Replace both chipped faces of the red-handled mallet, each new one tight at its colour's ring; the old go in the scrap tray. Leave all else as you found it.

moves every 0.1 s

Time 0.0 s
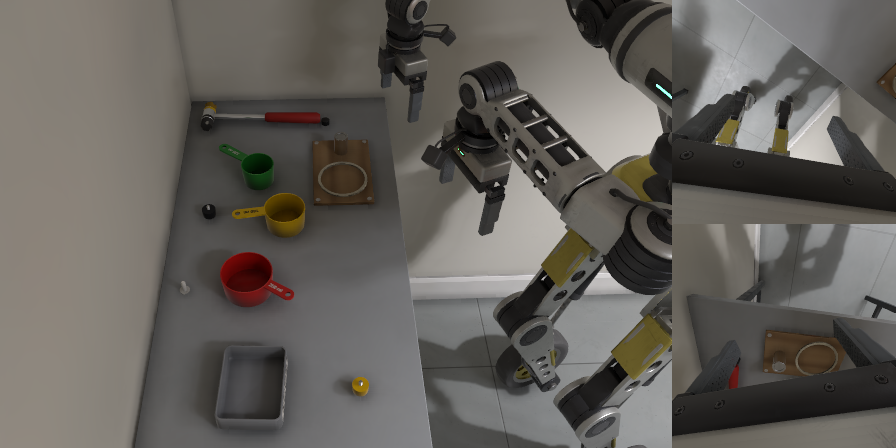C548 R534716531500600500538500408110e581617563 L551693438500600500462500592110e590649377

hold
B504500501
B515500505
B531500510
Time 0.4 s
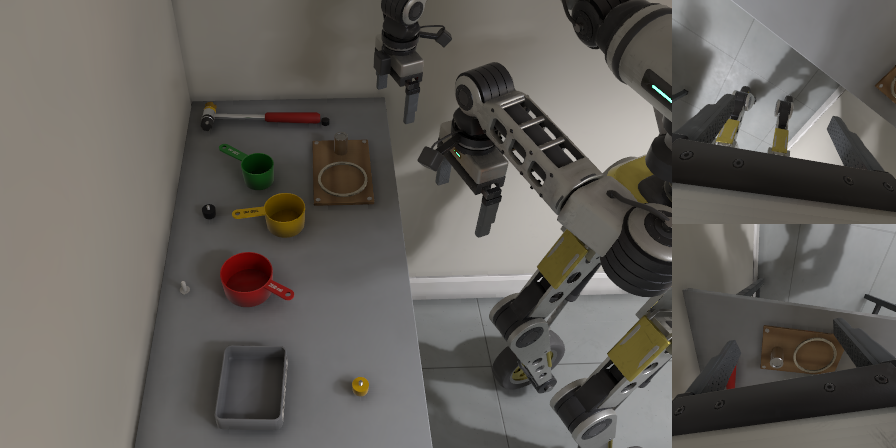C548 R530715528500600500539500408110e578617562 L548693435500600500461500592110e588649376

B544501514
B553501517
B557501518
B558501518
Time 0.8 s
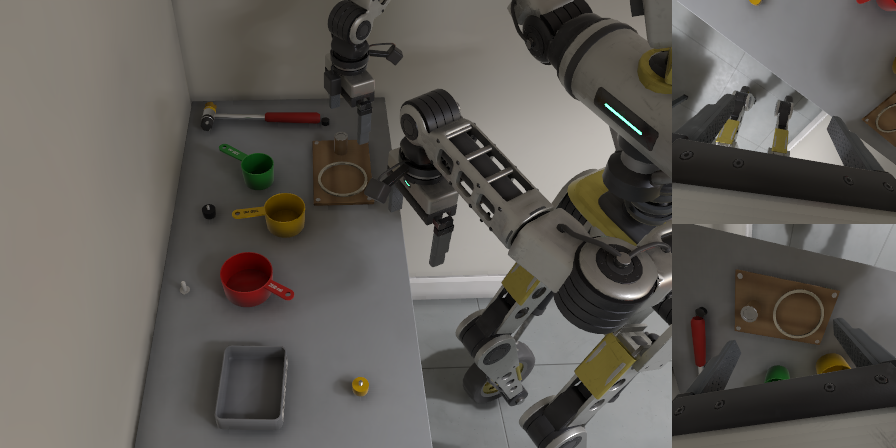C548 R505716512500600500544500410110e553617550 L528693420500600500456500590110e573649364

B553501517
B544500514
B531500510
B516500505
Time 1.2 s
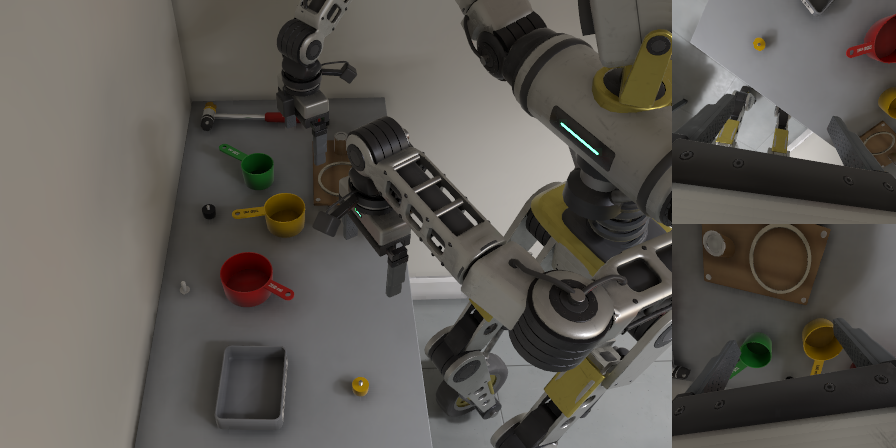C548 R486716499500600500547500412110e531617537 L513694409500600500453500588110e559649353

hold
hold
hold
hold
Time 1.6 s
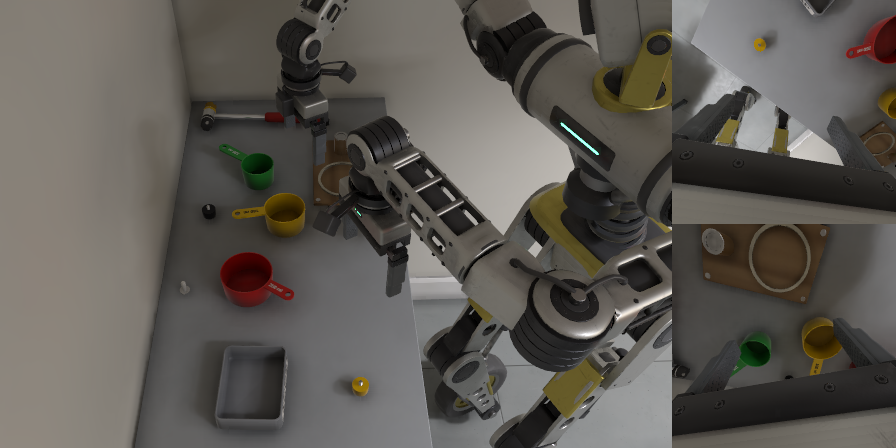C548 R487716500500600500547500412110e531617537 L514693409500600500453500588110e558649353

hold
hold
R496501506500502501500 L499501496503500503497
R491503514500504503492 L496503491507500508488
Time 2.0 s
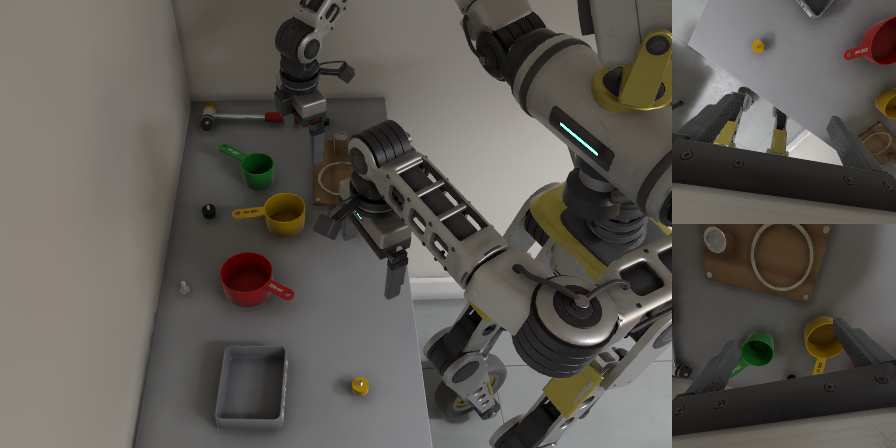C548 R486716502499600500545501411110e531617537 L513694408497600503453495588098e559650351

R485506526500507506500 L493506484513500513500
R479508536500510509488 L492507478518500518492
R474510543499512510500e507504508 L491507474521500521500
R473510545498512510493e506506508 L490506473522500522491
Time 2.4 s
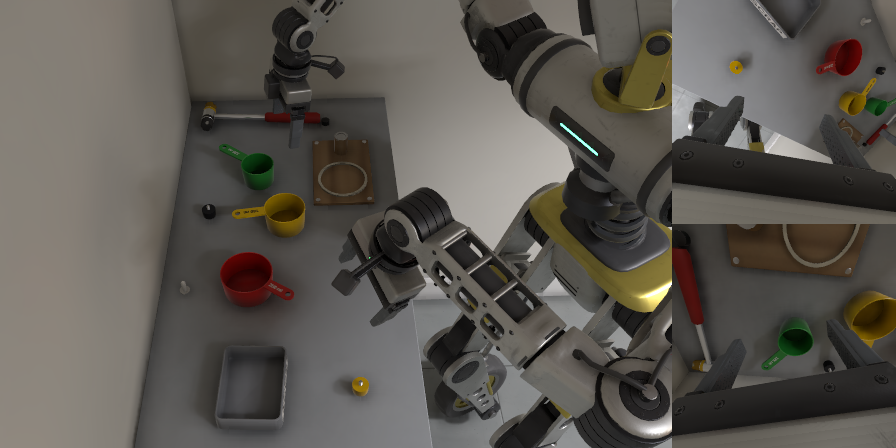C548 R476720518486599500531504405089e534619541 L509697398470591530459459582081e573660334

R473510546498512511500 L490505474522500522500
R473510546498513511494 L491505474522500522490
R472510547498513511500 L491504473521500522500
R472509546498512511494 L491503473521500522492
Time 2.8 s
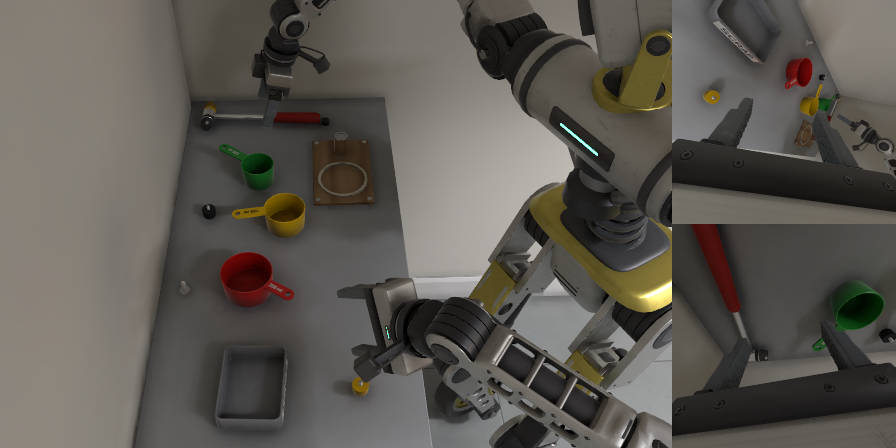C548 R464724538470595500512504401077e536625546 L505699386445562556479425562063e596675322

R474509544497511511500 L492502473521500521500
R477509540497510510500 L492502473520500520497
R482506530498508507500 L494501479515500516500
R488503519498505504500 L496501486509500510500
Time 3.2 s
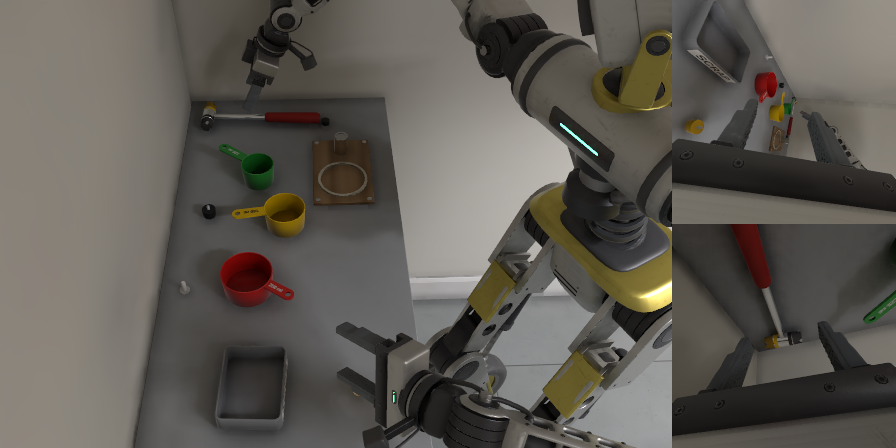C548 R455727553459591501498500400077e537634550 L503699376432529568500408540060e610688324

R495501509499502502500 L498500494504500505500
R499501503500501501497
R500500500500500500497
R500500500500500500500 L500500501500500500500
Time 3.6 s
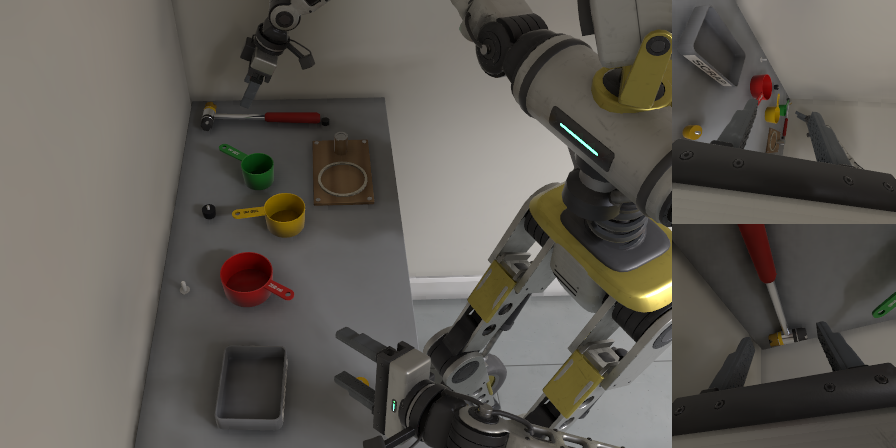C548 R454727555458591501497500400074e537636550 L502699375432526568503408538060e611691325

hold
hold
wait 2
R498504500500500500493
R495509501500500500471
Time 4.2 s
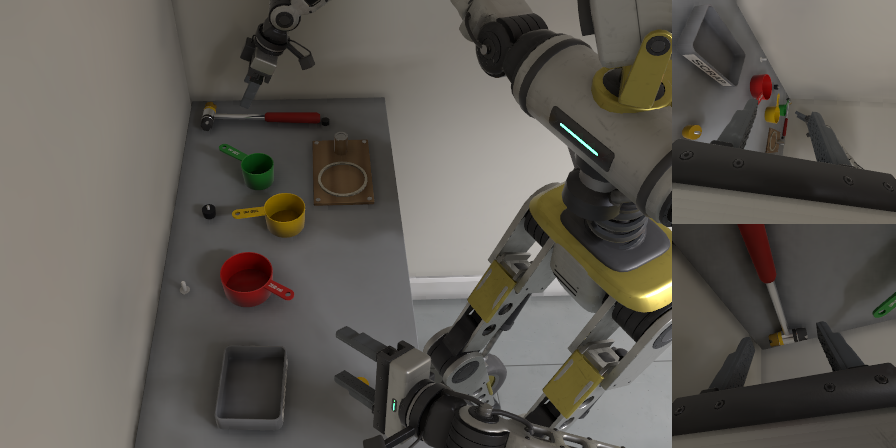C548 R454728555458591501497500400069e536637550 L502699375432526568503408538060e611691325

R491518502
R487524502500500500483
R486527502
R486525502501500500495
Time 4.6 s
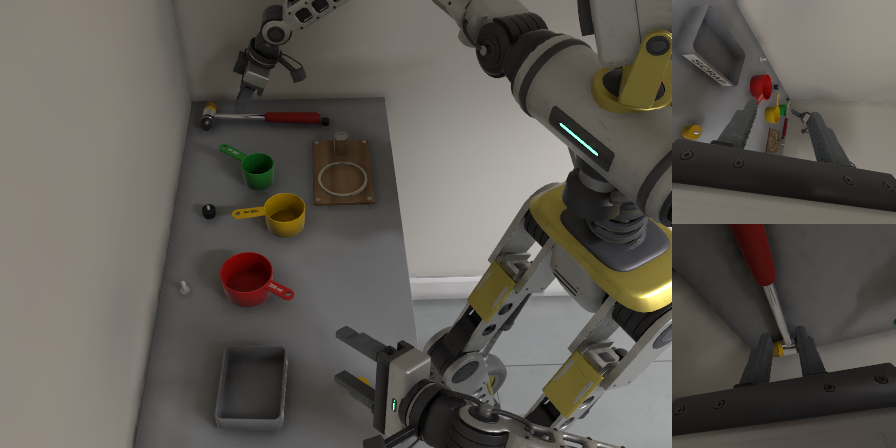C548 R449738556458591501497499400028e533649550 L502699375432526568503408538060e611691325

R489521501
R492517501
R494511501
R496506500
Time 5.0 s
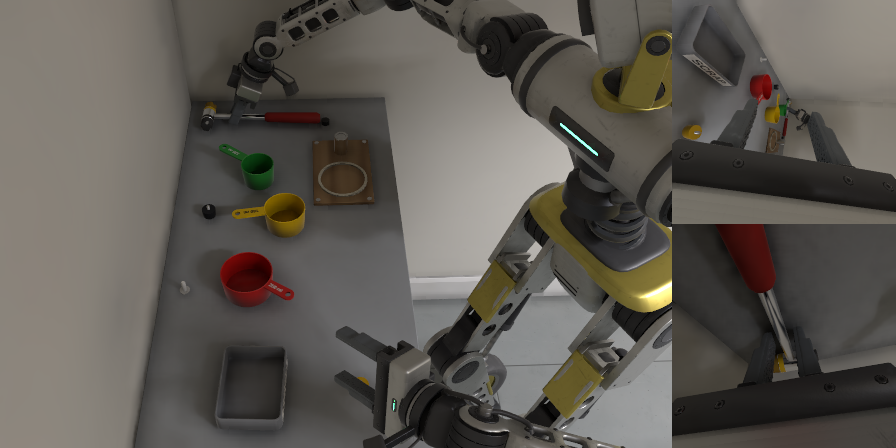C548 R445745556458591501497500400023e532661549 L502699375432526568503408538060e611691325

hold
R500501500
hold
R500500500500500500494
R500500500
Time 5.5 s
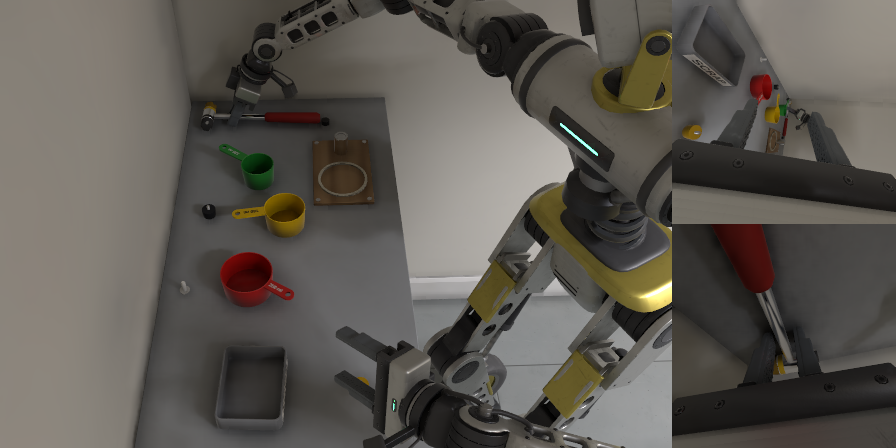C548 R445746556458591502497500400017e531662549 L502699375432526568503408538060e611691325

hold
hold
R500500500500500500483
hold
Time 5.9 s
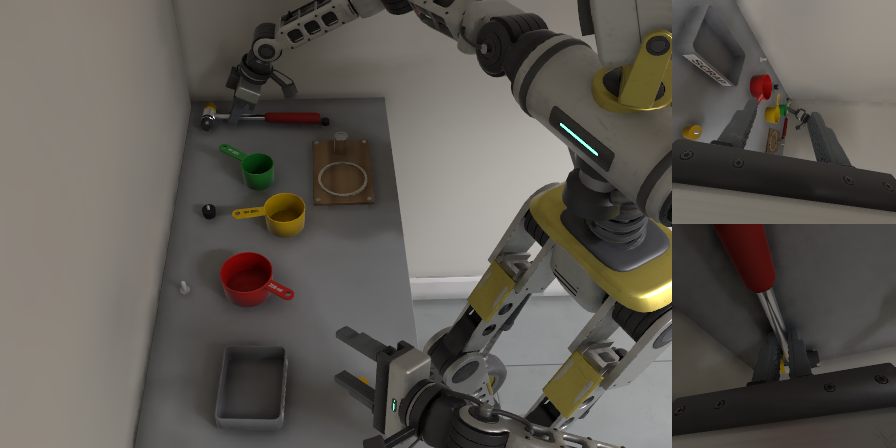C548 R445746556458591502497500400011e531662549 L502699375432526568503408538060e611691325

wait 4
R500496500
R500490500
R500477498500499500500
R501466494501497500500
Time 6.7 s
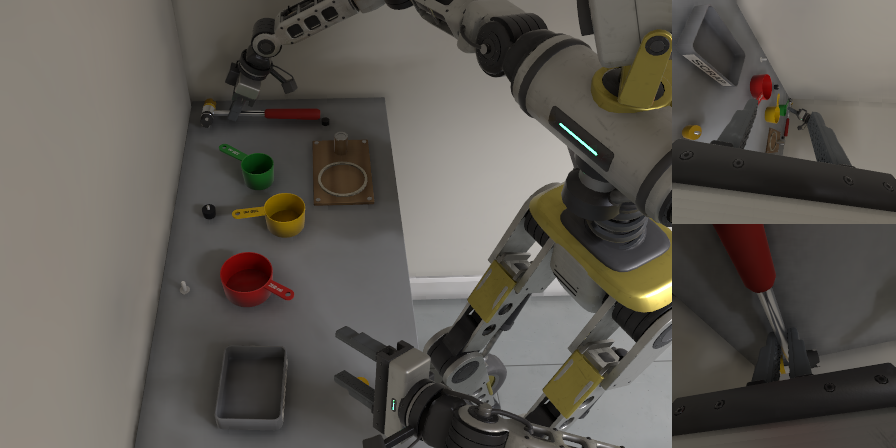C548 R445742556458591501497500400011e532658549 L502699375432526568503408538060e611691325

R503463482503489501500
R507468468505480501500
R510477455507472502500
R511484445508466503500e502477498
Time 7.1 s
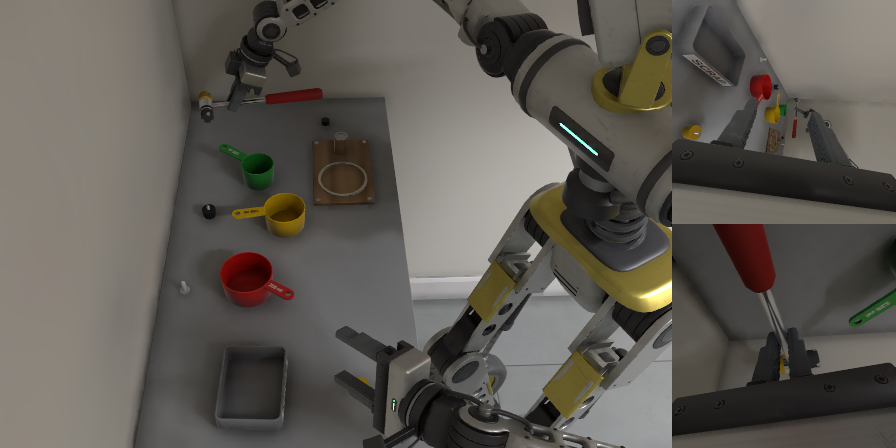C548 R448728543457590496525508403011e534644550 L502699375432526568503408538060e611691325

R512487441509463503500
R513487441509463504500
R512487441509464506500
R512487441509464507500
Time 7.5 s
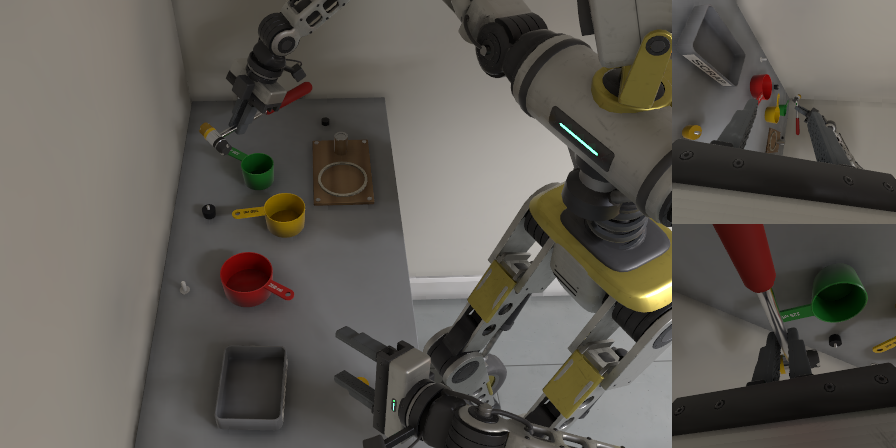C548 R453723517456589485571523433011e535638550 L502699375432526568503408538060e611691325

R512487441509464508500
R513487441509465509500
R513488441509465510500
R513488440509465511500
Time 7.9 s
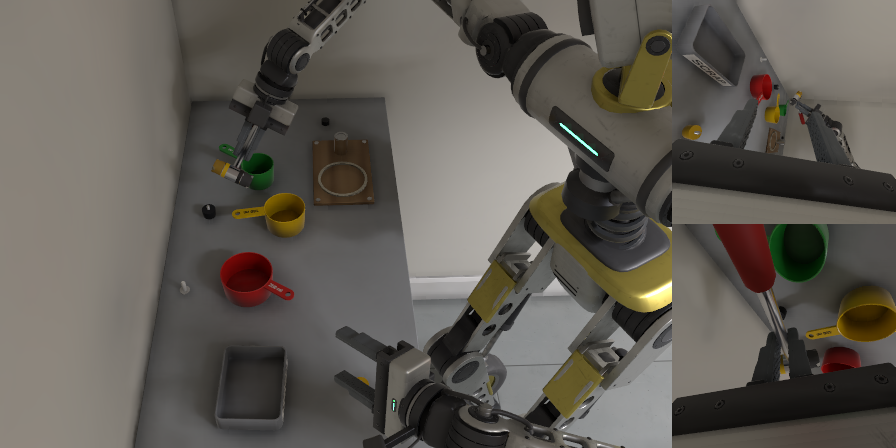C548 R459718491456586474590541483011e533644550 L502699375432526568503408538060e611691325

R512487441509466512500
R512486442509466513500
R512486441509466514500
R512487440509466515500
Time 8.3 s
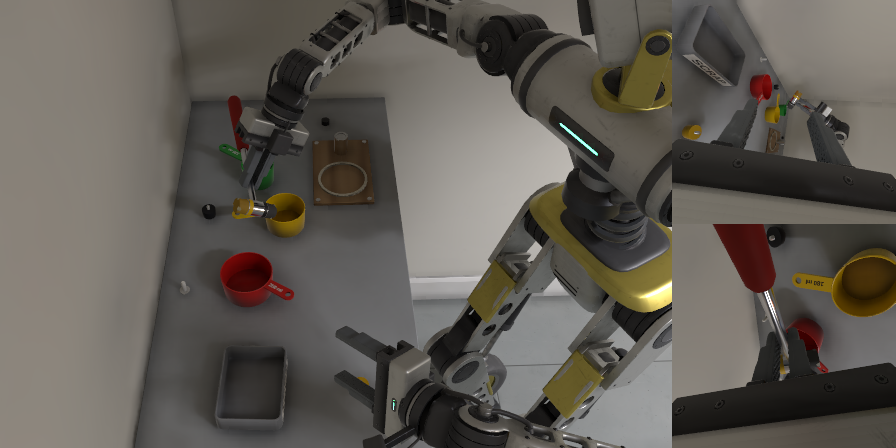C548 R464712466457582464575555535011e528670545 L502699375432526568503408538060e611691325

R513487440509467516500
R513487441509467517500
R513486442508467517500
R513486442508468518500
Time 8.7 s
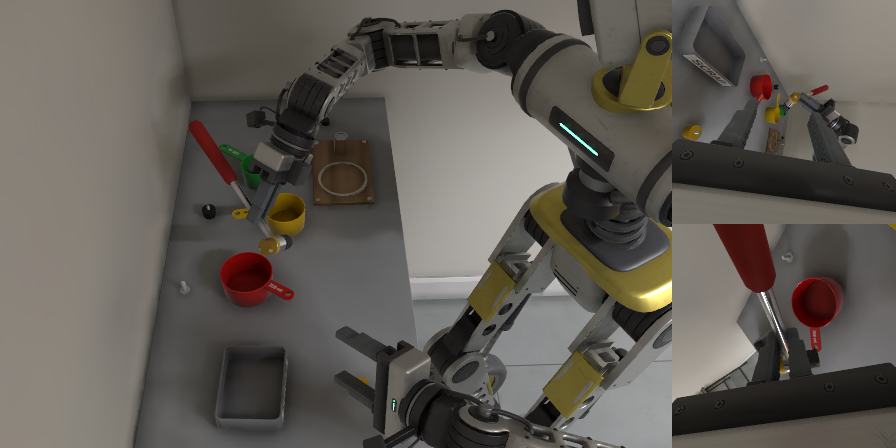C548 R469706440457578454532561572011e518684529 L502699375432526568503408538060e611691325

R513487442508469520500
R513487441508469520500
R513486442509470521500
R514486442508471522500
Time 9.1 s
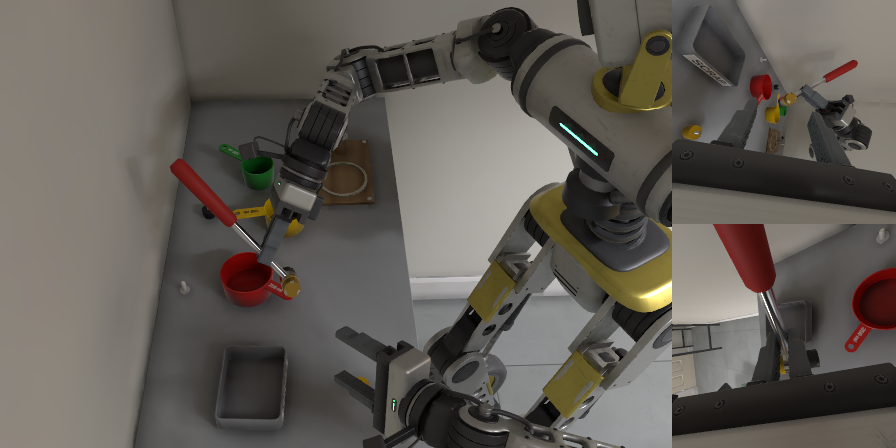C548 R475701414458572444477551583011e509687511 L502699375432526568503408538060e611691325

R514487443507472522500
R514487446507474521500
R516488455505481516500
R517490466502488509500
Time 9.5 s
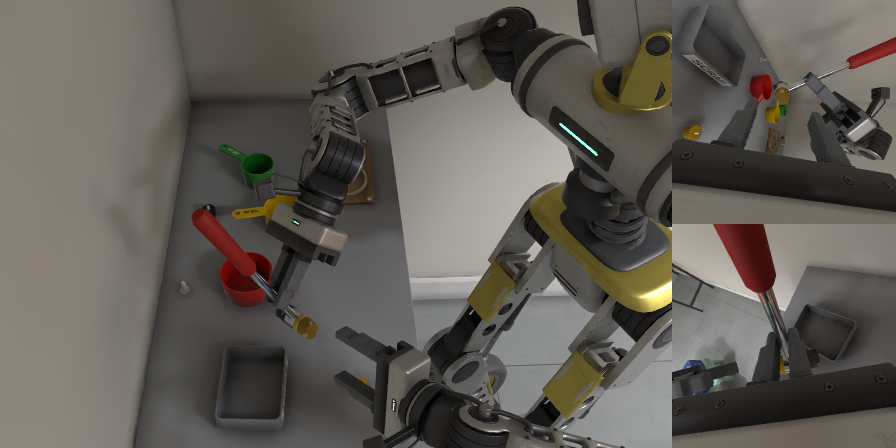C548 R481695390460566437436529571011e504685493 L502699375432526568503408538060e611691325

R513493479501495504500
R509495489
R505498496499500500500
hold
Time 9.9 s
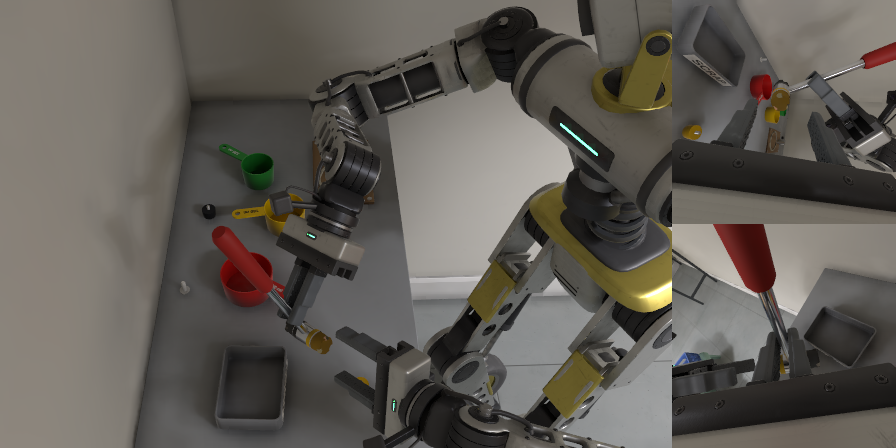C548 R485693384460565435431526568011e503684487 L502699375432526568503408538060e611691325

hold
R500499500
L500500500500500500491
L497502504
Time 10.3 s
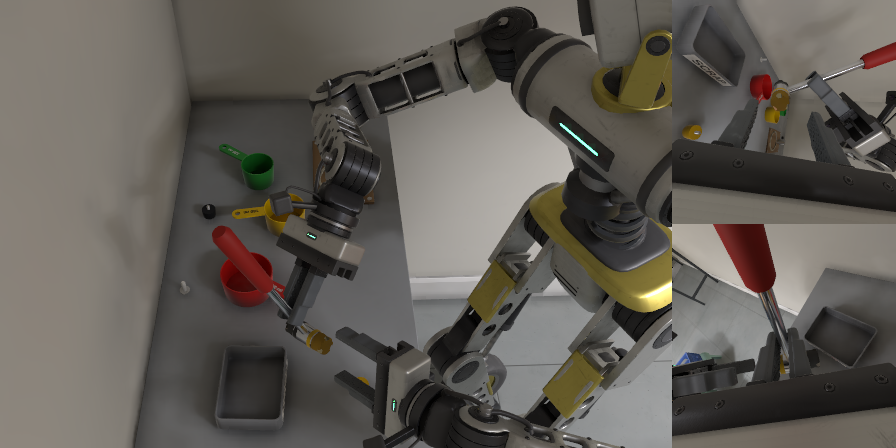C548 R485694384460565435431526568011e503684487 L502699375432526568503408538051e611691325

L493505508500500500488
L488508513
L486509516
L489507513
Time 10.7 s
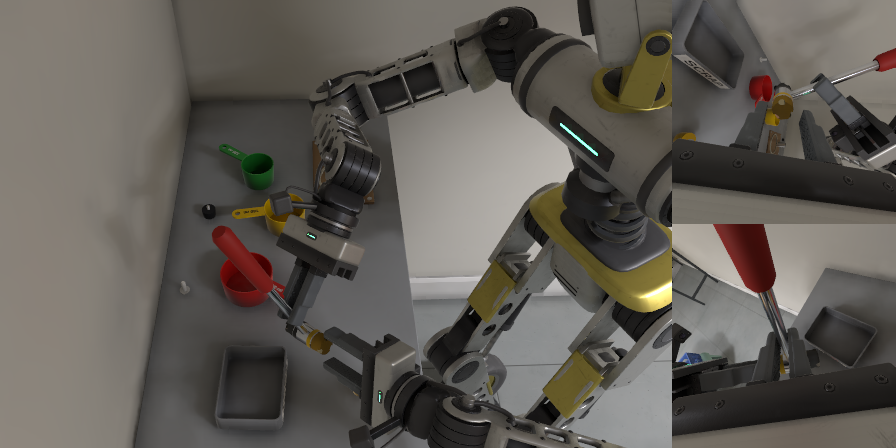C548 R485694384460565435432526568011e503684487 L498702380432526568503408538039e606693328

L493504507
L497501503
hold
L500500500
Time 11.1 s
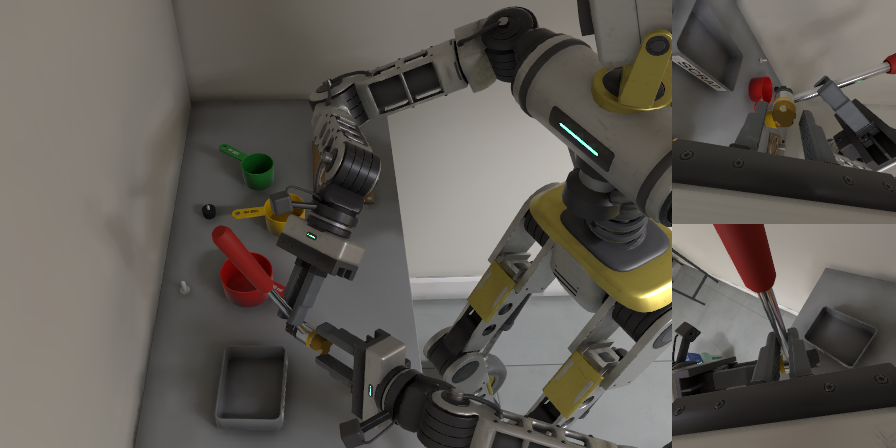C548 R485693384461565435432526568011e503684487 L496703382432526568503408538039e604694329

L500500500500500501494
hold
hold
hold
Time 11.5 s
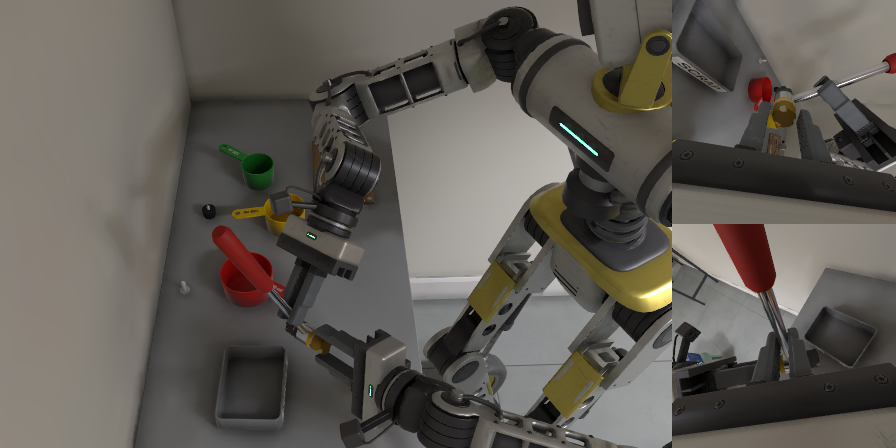C548 R485694384461565435432526568011e503684487 L496703382432526568504408538033e604694329

L500500500500500500467
hold
hold
hold
L500500500503499497500
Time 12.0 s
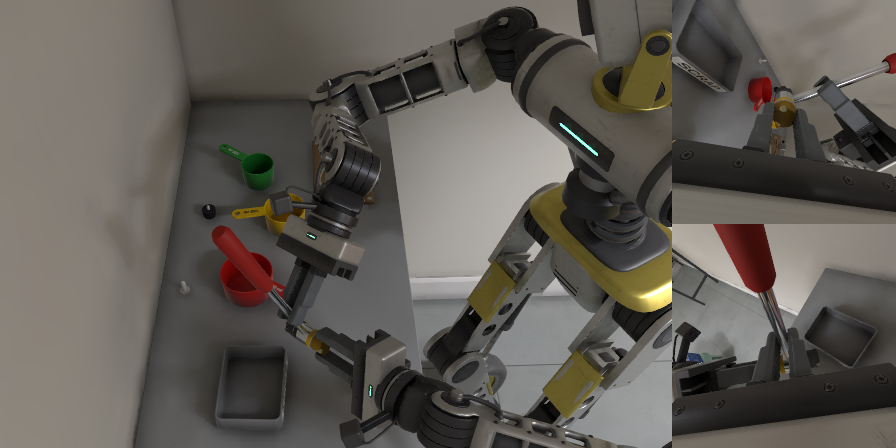C548 R485694384461565435432526568011e503684487 L496703382432526568503408538024e604694329

L500500500516494484500
L500499499530488470500
L500499499537486464500
L500500500538486463500e499487492
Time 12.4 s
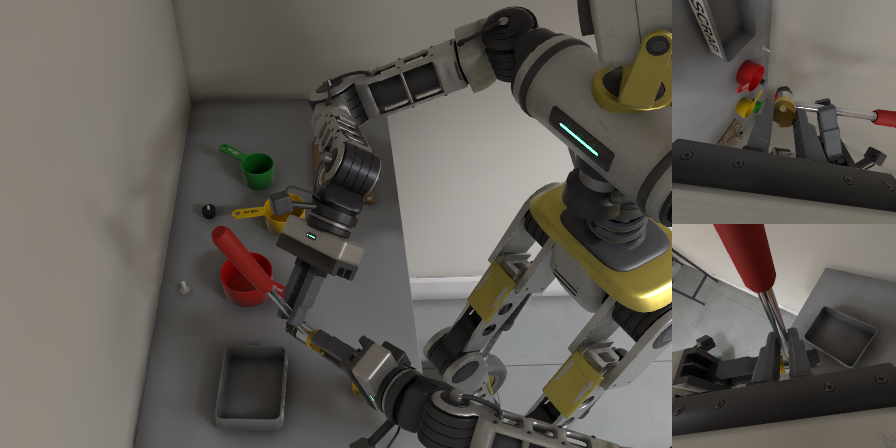C548 R485694384460565435432526568011e503684487 L496703382431525568459409493024e604691327

L500500500538486462500
L501500500538486462500
L501500500538485463500
L501500500538486463500
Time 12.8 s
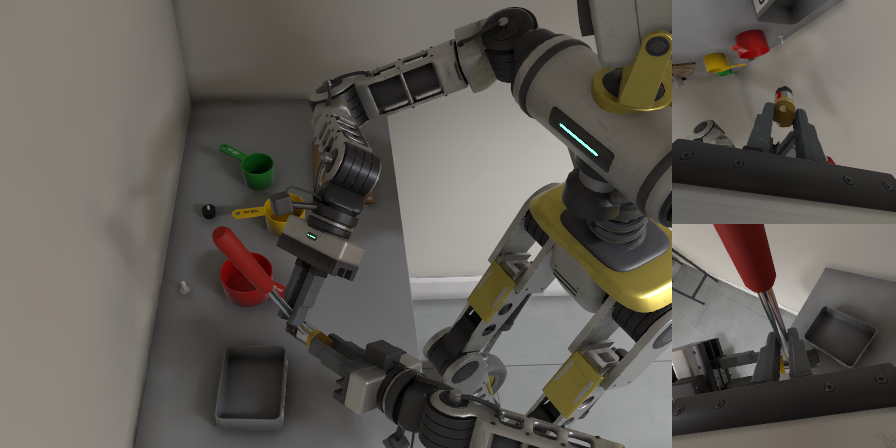C548 R485694384461565435431526568011e503684487 L496703382431526568428463441024e603686324

L500500500538486463500
L500500500538486463500
L501500500538486463500
L501500500538486463500e496483495
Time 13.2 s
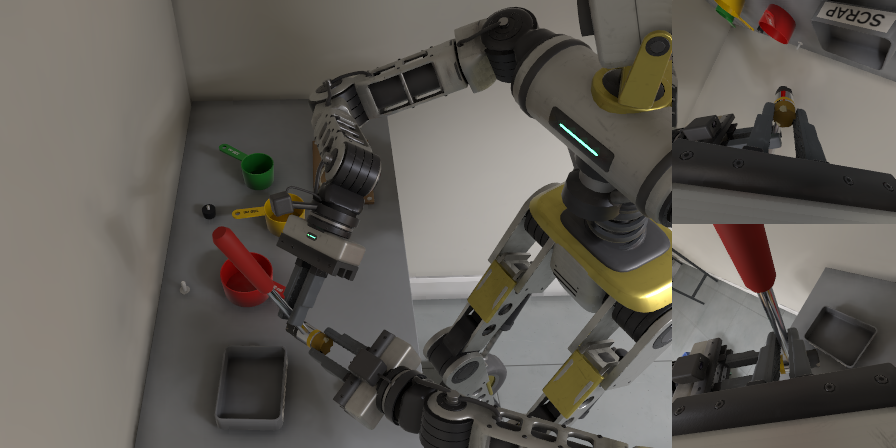C548 R485694384461565435431526568011e503684487 L496703382431526568444541428024e602680322

L501500500538486463500
L501500500537486463500
L501500500537486463500
L500500500538486463500
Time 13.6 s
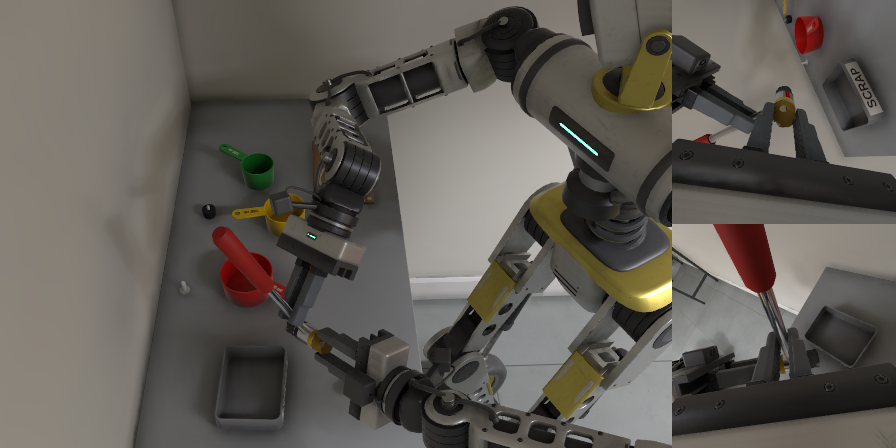C548 R485694384461565435431526568011e503684487 L496703382431526568496592461024e600673320

L500500500538486463500
L501500500538486464500
L501500500537486464500
L501499500538486463500
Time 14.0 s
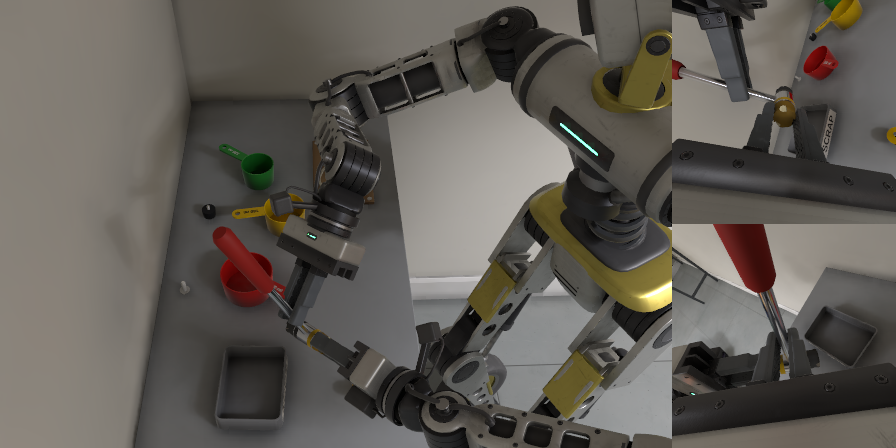C548 R485693384461565435431526568011e503684487 L496703382431526568551584519024e598668320

L500499500538486463500
L500500501538486464500
L501500500537486464500
L501499500537486463500
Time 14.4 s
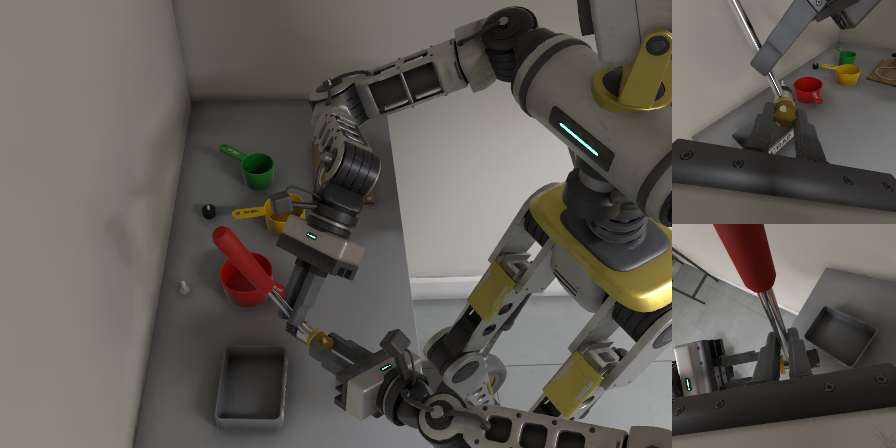C548 R485693384461565435431526568011e503684487 L496703382431526568573522565024e596663320

L500499500538486463500
L500500500538486463500
L500500500538486464500
L501499500537486464500
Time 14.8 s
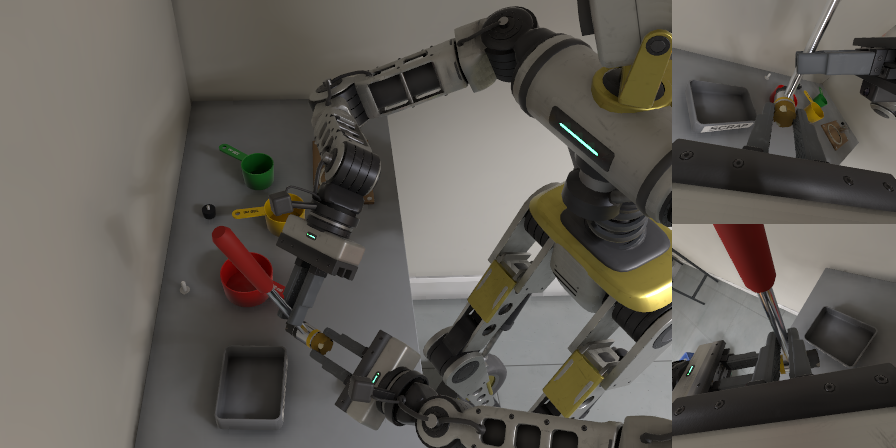C548 R485694384461565435431526568011e503684487 L496704382432526568548446569024e593657320

L501499500537486463500
L500499500538486463500
L500500500538486463500
L500500500537486463500e491485505
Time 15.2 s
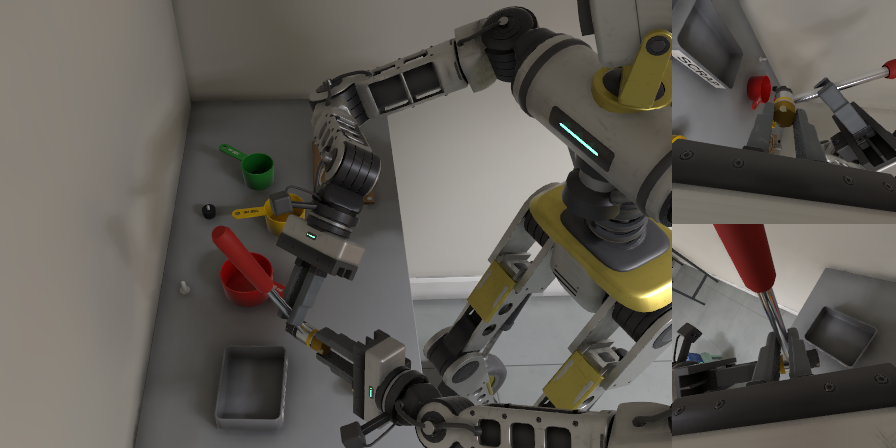C548 R485694384461565435432526568011e503684487 L496703382432526568492404528024e590651321

L500500500537486463500
L500500500538486463500
L500500500538485463500e491484507
L501500500535487466500
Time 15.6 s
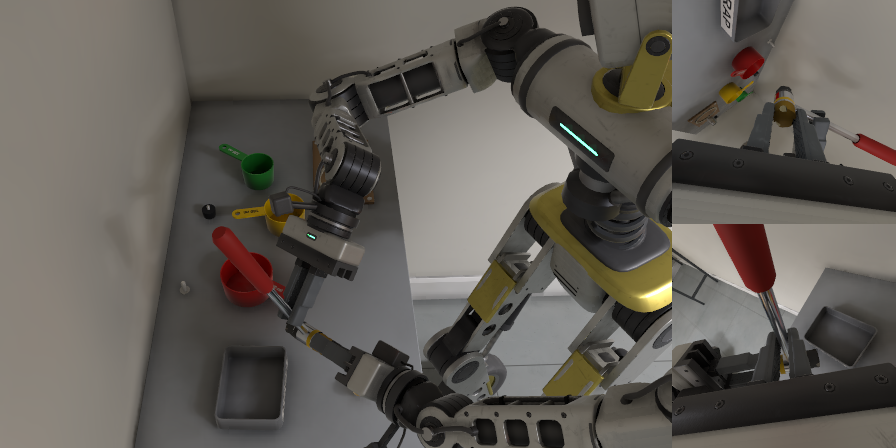C548 R485694384461565435431526568011e503684487 L496703382431525568442424470024e586645324

L500500500521492479500
L500500499508497492500
hold
hold
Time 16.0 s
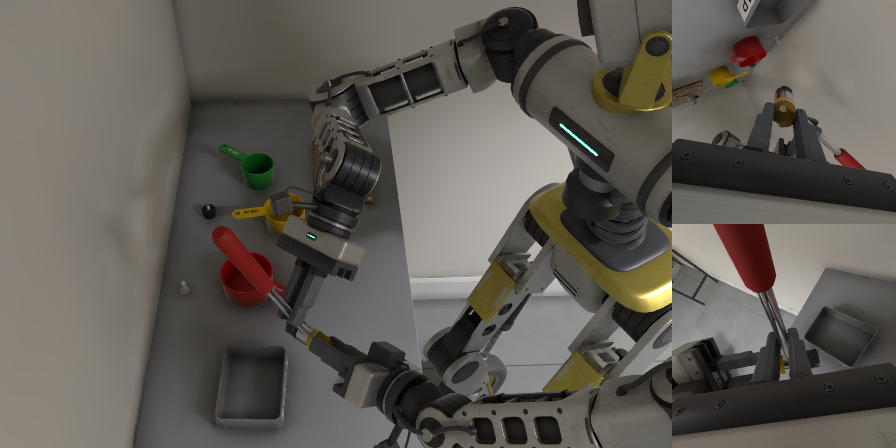C548 R485694384460565435432526568011e503684487 L496703382432526568434437458024e585642325

L501500500499500501513
hold
L500500500500500500500
hold
L500500501497501503500
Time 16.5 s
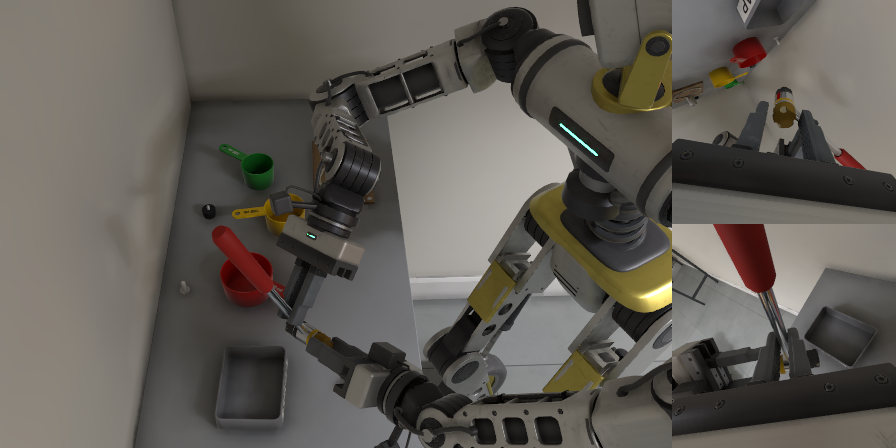C548 R485694384460565435432526568011e503684487 L496703382431526568435437458037e585642325

L500499501485506515500
L500499500471511528500
L500500499464513535500
L501500500463514536500
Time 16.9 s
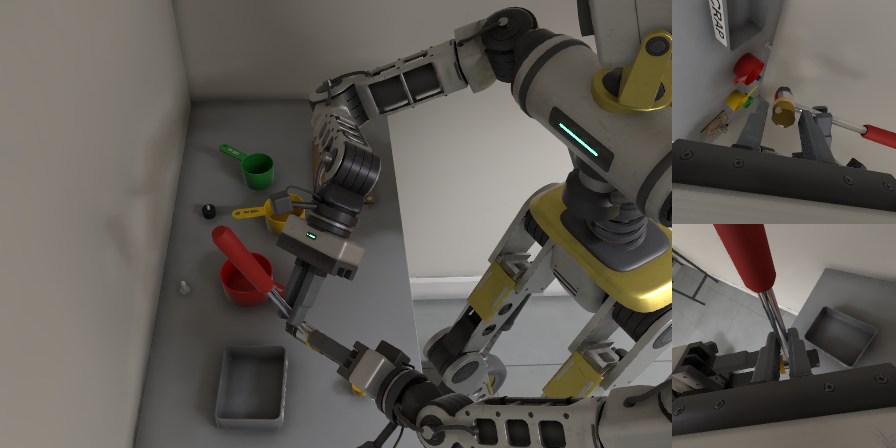C548 R485693384461565435432526568011e503684487 L496703382431526568460409494037e588646323

L501500500463514536500
L500500500464514536500
L500500500464514536500
L500500500463514536500
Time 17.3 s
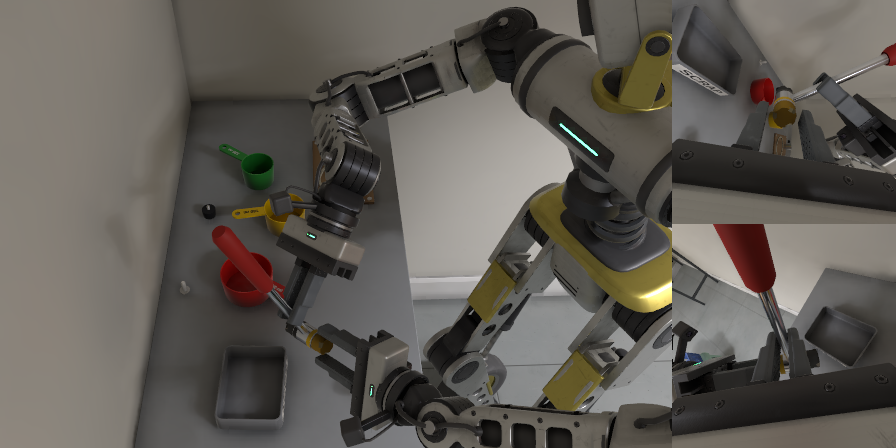C548 R485694384461565435432526568011e503684487 L496703382432526568516414548037e591652321

L500500500463514536500
L500500500463513536500
L500500500464513536500
L500499500464514536500
